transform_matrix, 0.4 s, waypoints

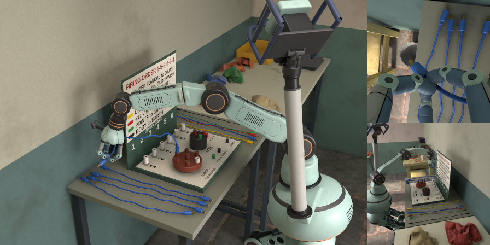R 629 351 154, 24 19 -95, -34 -90 -26, 0, tips 0 2 126, 10 0 135, -9 1 136. Base. Camera -289 1432 1048, 41 -78 -47, -88 -47 0
matrix: 0.909 -0.340 0.243 0.629 -0.387 -0.903 0.186 0.351 0.156 -0.263 -0.952 0.154; gripper: 0.000; thumb: 0.000 0.002 0.126; index: 0.010 0.000 0.135; middle: -0.009 0.001 0.136
base: 0.000 0.000 0.000

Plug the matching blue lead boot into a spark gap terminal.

matrix: 0.850 -0.500 0.164 0.651 -0.526 -0.803 0.280 0.352 -0.009 -0.324 -0.946 0.064; gripper: 0.006; thumb: 0.000 0.005 0.125; index: -0.012 -0.007 0.117; middle: 0.014 -0.008 0.117
base: 0.000 -0.001 -0.001
